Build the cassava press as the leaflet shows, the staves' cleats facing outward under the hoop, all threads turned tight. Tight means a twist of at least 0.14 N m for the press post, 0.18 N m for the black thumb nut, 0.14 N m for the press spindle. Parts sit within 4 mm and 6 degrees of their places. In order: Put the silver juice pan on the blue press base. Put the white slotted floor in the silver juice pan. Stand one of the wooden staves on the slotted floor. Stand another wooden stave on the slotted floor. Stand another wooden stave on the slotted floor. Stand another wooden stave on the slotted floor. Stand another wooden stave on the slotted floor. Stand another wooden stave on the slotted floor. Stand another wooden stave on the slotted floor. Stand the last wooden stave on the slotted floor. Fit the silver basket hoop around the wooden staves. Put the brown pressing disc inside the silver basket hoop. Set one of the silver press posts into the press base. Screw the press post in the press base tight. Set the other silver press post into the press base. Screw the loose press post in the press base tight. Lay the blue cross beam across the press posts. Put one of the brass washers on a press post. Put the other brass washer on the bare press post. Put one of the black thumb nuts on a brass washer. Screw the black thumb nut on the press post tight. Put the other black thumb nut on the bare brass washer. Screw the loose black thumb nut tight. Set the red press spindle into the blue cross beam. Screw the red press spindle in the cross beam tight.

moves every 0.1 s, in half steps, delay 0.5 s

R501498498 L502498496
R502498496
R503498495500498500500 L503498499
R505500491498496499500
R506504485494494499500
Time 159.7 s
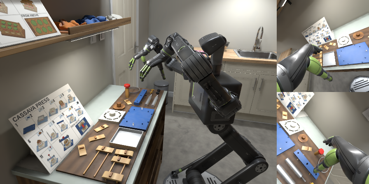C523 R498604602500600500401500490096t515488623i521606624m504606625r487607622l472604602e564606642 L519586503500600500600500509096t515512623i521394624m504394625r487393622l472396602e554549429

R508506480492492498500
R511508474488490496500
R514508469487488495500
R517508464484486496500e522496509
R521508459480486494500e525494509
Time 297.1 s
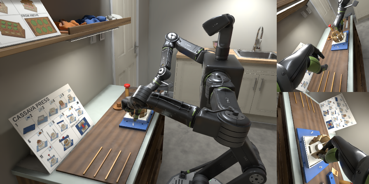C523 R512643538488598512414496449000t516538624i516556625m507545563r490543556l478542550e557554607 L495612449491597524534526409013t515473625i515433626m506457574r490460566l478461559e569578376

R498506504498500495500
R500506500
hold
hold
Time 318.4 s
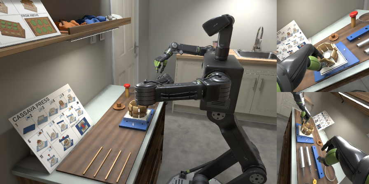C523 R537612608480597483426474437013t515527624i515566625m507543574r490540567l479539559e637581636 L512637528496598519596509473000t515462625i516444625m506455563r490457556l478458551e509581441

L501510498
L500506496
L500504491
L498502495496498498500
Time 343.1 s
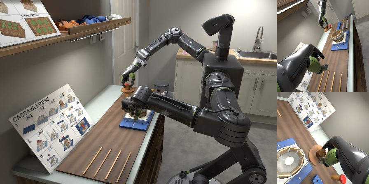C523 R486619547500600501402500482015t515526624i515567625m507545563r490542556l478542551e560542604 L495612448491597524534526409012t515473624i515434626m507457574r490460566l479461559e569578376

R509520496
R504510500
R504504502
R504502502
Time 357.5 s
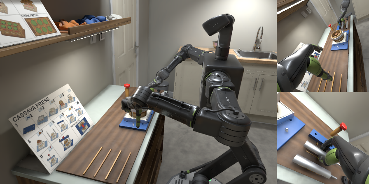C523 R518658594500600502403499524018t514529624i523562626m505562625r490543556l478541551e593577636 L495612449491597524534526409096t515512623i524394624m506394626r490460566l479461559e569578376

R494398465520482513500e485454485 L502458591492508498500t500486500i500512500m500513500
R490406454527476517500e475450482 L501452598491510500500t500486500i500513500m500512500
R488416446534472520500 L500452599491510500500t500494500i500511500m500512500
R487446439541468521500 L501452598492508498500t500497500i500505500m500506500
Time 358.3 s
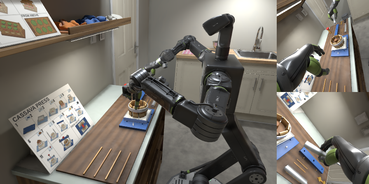C523 R514615583481595525402481500018t514529624i523562626m505562625r490543556l478541551e592559633 L495603469494598518528520406053t515486624i524419625m506416625r490460566l479461559e552577382

R485506433545462526500e435498452 L501452598494510499500t500498500i500501500m500501500r501500500l500501500e438456592
R484504435544462528500e441502453 L502454598494510499500t500494500i500502500m500503500r500500499l500500499
R483506437544462528500e446504451 L503454597491508500500t500502501i500498501m500499501r500500501l500500501
R483514437545462526500e451524461 L502452598491508500500
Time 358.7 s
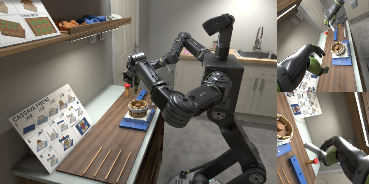C523 R509607570457578545411469467018t514529624i523562626m505562625r490543556l478541551e579554626 L495593490496599513522514403042t515482624i524425625m506424625r490460566l479461559e532573396

R482522439545462526500e459554479 L503454597494508499500i500498500r500500501
R481530438545462526500e469574495 L503470585496508500500t500502500
R482534443543464525500e479576500 L502490564496506500500
R488528455534470520500e492566503 L503510533
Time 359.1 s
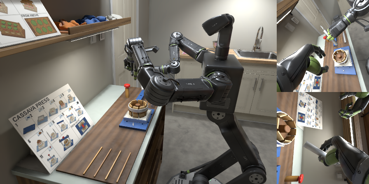C523 R504607556430551551431470435018t514529624i523562626m505562625r490543556l478541551e564553615 L494583510498600507515507401036t515478624i524427625m506426625r490460565l479461559e519564416

R492518469524480515500e497542505 L502522510
R494508481513488509500e503526508 L502522496
R498502487507492504500e505518507 L502510496
R500500496504496502500e505510507 L503504499
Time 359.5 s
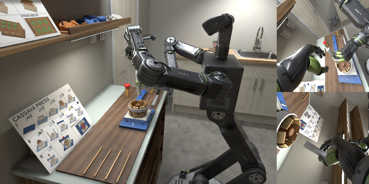C523 R499611542410519540457485411018t514529624i523562626m505562625r490543556l478541551e555563609 L494575530499600501509501400039t515480625i524426625m506426625r490460566l478461559e513555438

L503502499
L503500499
R501498498
R501498498
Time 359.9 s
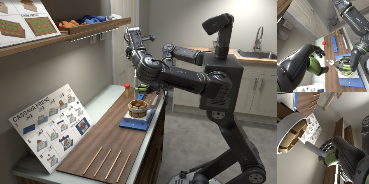C523 R496615534404502527473498404018t514529624i523562626m505562625r490543556l478541551e553573610 L494579535499600500508500400040t515481625i524426625m506426625r490460566l478461559e512556442

hold
L504500500t500498500m500501500
L509508500501502503500t500499500i500501500
L513518500t500499500i500501500
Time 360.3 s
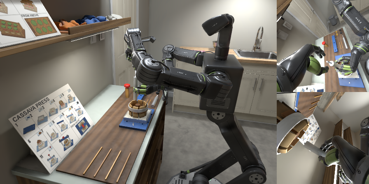C523 R496615534403500525475500403018t514529624i523562626m505562625r490543556l478541551e554575610 L494580535499600500508500400040t515481625i524426625m506426625r490460566l478461559e512557442

L511532501501500503500t500494499i500503500m500503499
L504544500t500498500m500502500
L503550499t500494499i500502500m500503499
L503550499t500501500m500500501
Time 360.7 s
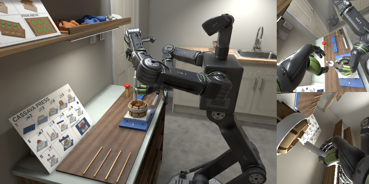C523 R496616533403501525475500403018t514529624i523562626m505562625r490543556l478541551e554575610 L494580535499600500508500400039t515480625i524426625m506426625r490460566l478461559e512557442

L500544500
L500532500t500497500i500505500m500504500
L503518499t500497500m500506499
L504508500t500496500i500505500
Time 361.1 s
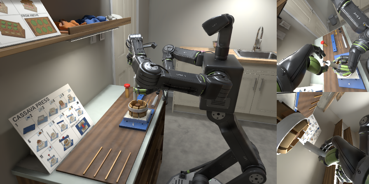C523 R496616533403501525475500403018t514529624i523562626m505562625r490543556l478541551e554575610 L496588535498600501508501400033t515477624i524428625m506428625r490460566l478461559e511560440

Lt500497500i500505500m500505500
L503500499t500497500i500505500m500504500
Lt500499500i500505500m500504500
Lt500502500i500505500m500499500
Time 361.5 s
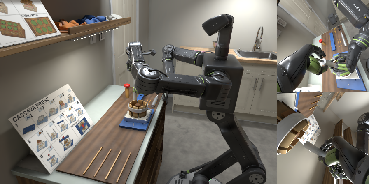C523 R496616533403501525475500403018t514529624i523562626m505562625r490543556l478541551e554575610 L495597535498600501508501400029t515475624i524431625m506431625r490460566l478461559e510565438

Li500505500m500499500
Li500506500
Lt500494499i499502499m500503499
Lt501489498i499503498m500505498r500500497l501500497
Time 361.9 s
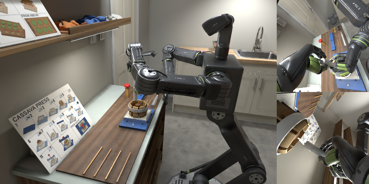C523 R496616533403501525475500403018t514529624i523562626m505562625r490543556l478541551e554575610 L496598535498600501508501400020t515472624i524438625m506436625r490460566l478461559e510566438

hold
Lt501490498i499505498m500505499r500500497
Rt502525491i498485495m500488495 Lt501488497i499507498m500506498r500500497l501499498
Rt501509498i500495499m500496499 Lt501487497m500507498l501499498
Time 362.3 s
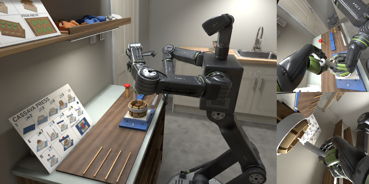C523 R496616533403501525475500403018t514529624i523562626m505562625r490543556l478541551e554575610 L496598535498600501508501400021t515475624i524442626m506435625r490460566l478461559e510566438

Rt500499500i500501500m500501500 Li499507498r500500497l500499498
Rt500497500i500503500m500503500 Lr500500497l500500498
Rt500496500i499505500m500505500 Lm499508497l500500498
Rt500490500i500513499m500512500r500498504l500500503 Lr500499497l500499498
Rt500492500i500510499m500509500r500499503l500499503
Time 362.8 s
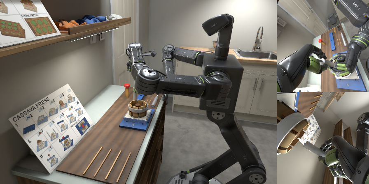C523 R496616533403501525475500403018t514529624i523562626m506563625r490543556l478541551e554575610 L496598535498600501508501400017t515471624i524442625m506437625r490460562l479460556e510566438

Rt501495500r500498507l501498506
R507500499t501500500i500501500m501501500r500499504 L503496499500498500500t501487496r500499499l500499499
R529500493r500500504l500500503 L501498494502486501500e504490488
R550498490500504500500r500500502l500500502 L500500487502470501500
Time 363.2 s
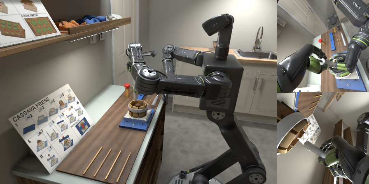C523 R496615533403500525475500403027t514525624i523566626m506567625r490543556l478541551e554575610 L496598535498600501508501400016t515471624i524442625m506437625r490460559l479460553e510566438

R548500512497516494500r500500502l500500502 L500498479500452500500r499499499
R530504541490530484500 L500498475500442500500
R506506571486542475500r500500502e515498519 L500496475500438500500t501486496
R490506592483548468500r500499501e525482529 L500496475500436500500t501484495i498507497m500509496
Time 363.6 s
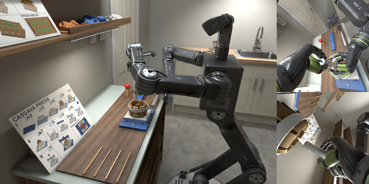C523 R497616533403501525475500403041t515519624i523575625m506575625r490541563l479539557e554575610 L495598535498600501509501400016t515471624i524443625m506438625r490459557l478458552e510566438

R487502602477546463500r500499501e546474547 L499494477500438500500t501482494i498508497m500510495r500499500
R494502601470538459500e568472563 L500496475500438500500t501481494
R504494595461528459500e592468571 L500494475500438500500
R515492592452520461500e617476575 L500496475500436500500m500510496
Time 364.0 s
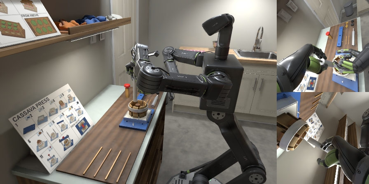C523 R505617539409510539461498408040t515519624i523575625m507575625r490541565l479539559e554578611 L495599530498600500544501410016t515471624i524443625m505438625r490458556l478458551e512562433

R524490587447512463500e638480573 L500496475501436498500
R532488585447508463500 L500496475500438500500
R541482580450502467500 L499496477500440500500e502476530
R546484576453498473500 L499498477500444500500e502478530
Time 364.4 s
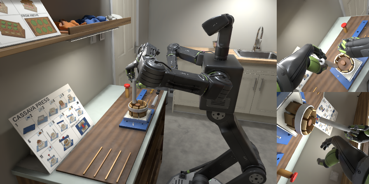C523 R503619561431543559434498425040t515519624i523575625m507575625r490540566l479540559e564573620 L494598525498600500580501439015t515471624i524443625m506438625r490457556l478458551e514556432

R552482573455496478500 L499502477500446500500t501485496i499506498m500509496
R558480571456494484500 L499508477500448500500t500486496i499505498
R563482569458492485500 L499518477499448497500t500487497m500508497e500492530
R573480572460492481500 L498536474499442497500e503484533
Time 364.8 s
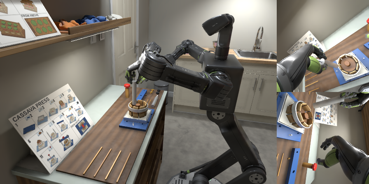C523 R509619580453578542426492433040t515519624i523575625m507575625r490540566l479540559e591569635 L493598520498600500598501482015t515471624i524443625m506438625r490457556l478458551e514551437

R576480567463494480500 L499556472500440500500i499504499e505482539
R567482553469494481500 L498576474500442500500e496504538
R548488537477494483500 L496578478500452500500e488526532
R524492515 L499560486500472500500
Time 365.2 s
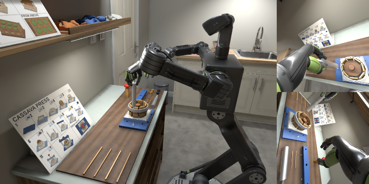C523 R523615597466594508427479435040t515519624i523575625m507575625r490540566l479540559e625576638 L493601515500600499596501526016t515471624i524443625m506438625r490457556l478458551e515547444

L499536493
L503518495
L504506497
L503502499
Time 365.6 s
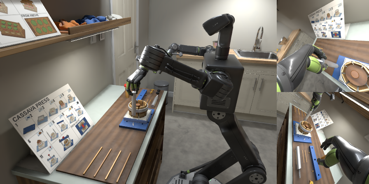C523 R536612609477596484426473438040t515519624i523575625m507575625r490540566l479540559e637582635 L492616510500600499578500563016t515471624i524442625m506437625r490457556l478458551e514548452

hold
hold
L502498496
hold
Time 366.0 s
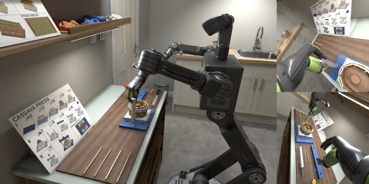C523 R537612609479596484426474438040t515519624i523575625m507575625r490540566l479540559e637582635 L492621509500600499575500566016t515471624i524442625m506437625r490457556l478458551e512551453

hold
hold
hold
hold
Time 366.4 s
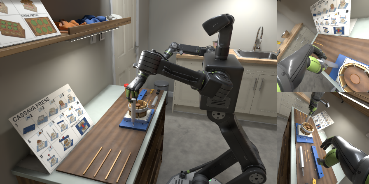C523 R537612609480597484426474438040t515519624i523575625m507575625r490540566l479540559e637582636 L492622510500600499575500566016t515471624i524442625m506437625r490457556l478458551e512552453

R502498496 L500496496
Lt501487496m500509496
hold
hold
L501498498
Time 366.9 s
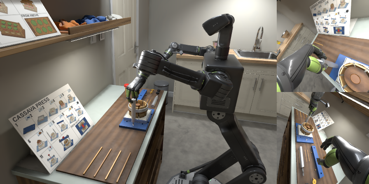C523 R537612609480597484426474438040t515519624i523575625m507575625r490540566l479540559e637582636 L492622509500600499575500566016t515471624i524442625m506437625r490457556l478458551e512552453

L498502499499500497500
L496506498
L499506497
L499504497
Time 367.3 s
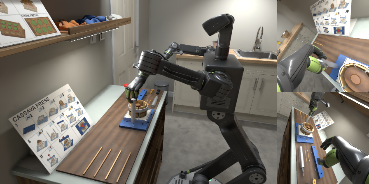C523 R537612608480597484426474438040t515519624i523575625m507575625r490540566l479540559e637582636 L492622509500600499575500566016t515471624i524442625m506437625r490457556l478458551e512552453

L502502496
L502502496
L501502498
L501504498
